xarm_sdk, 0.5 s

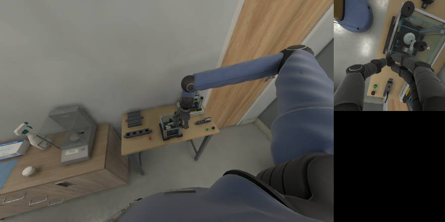R 577 -251 163, 6 2 -100, 97 22 6, 11, tips 0 -18 175, 15 16 177, -15 15 177. Base. Head -14 48. Camera 133 -28 858, 65 -16 -75, -25 -97 0
arm.set_servo_cartesian([577.1, -250.5, 162.8, 176.4, -0.1, 102.9])
arm.set_gripper_position(61)
arm.move_thumb(0.0, -17.8, 175.1)
arm.move_index(15.2, 16.4, 177.2)
arm.move_middle(-15.2, 15.1, 176.8)
base.move(0.0, 0.0, 0.0)
head.move(-14.3, 48.0)

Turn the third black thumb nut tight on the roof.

arm.set_servo_cartesian([577.7, -250.3, 166.4, 176.5, -0.1, 107.5])
arm.set_gripper_position(64)
arm.move_thumb(0.0, -19.0, 175.2)
arm.move_index(15.2, 17.5, 177.2)
arm.move_middle(-15.2, 16.3, 176.9)
base.move(-0.1, 0.0, 0.0)
